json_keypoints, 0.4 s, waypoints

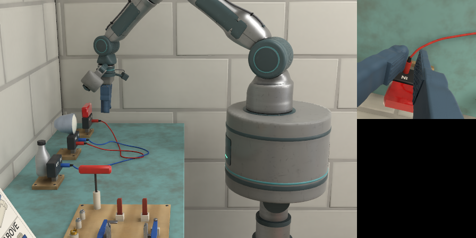R 634 -213 98, 7 -3 -100, -6 100 -3, 13. Base. Camera 199 1621 552, 8 -96 -26, -100 -8 0
{"arm": {"points": [626.6, -209.3, 218.0, 635.5, -229.3, 98.9, 633.4, -196.0, 97.8]}, "base": [0.0, 0.0, 0.000]}

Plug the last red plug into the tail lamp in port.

{"arm": {"points": [538.5, -207.9, 260.6, 569.0, -258.7, 149.3, 565.2, -181.7, 140.2]}}
